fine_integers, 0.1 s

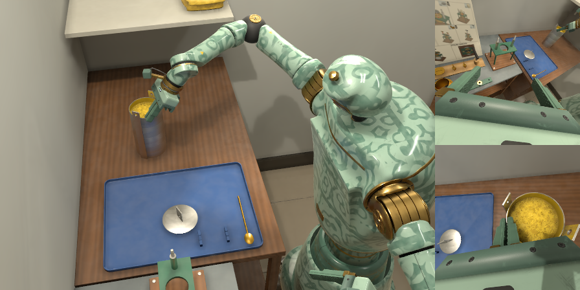R 634 -344 186, 61 7 -79, 14 -99 2, 3. L 390 403 305, 62 -56 -55, -62 -78 8, 110. Base. Camera 623 749 1112, -13 -70 -70, -98 20 -2
63420,-34411,18615,-29457,-2202,-10024,326,38998,40331,30482,23466,-7682,12230,11000,0,0,0

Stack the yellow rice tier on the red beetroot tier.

63470,-34406,18560,-29459,-2202,-10017,2426,38984,40353,30480,23464,-7682,12233,11000,-3,1,1
